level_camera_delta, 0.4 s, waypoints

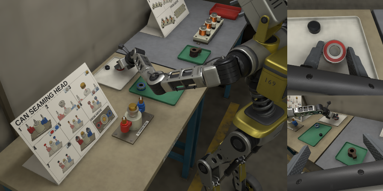R 478 681 1502, -93 34 -12, -16 -9 98, 110. L -141 974 1421, -50 67 54, 73 0 68, 47. Base. Camera 1004, -1 65 76, 100 1 0

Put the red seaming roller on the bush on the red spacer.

R500500500 L502452481500498500490 B500500500
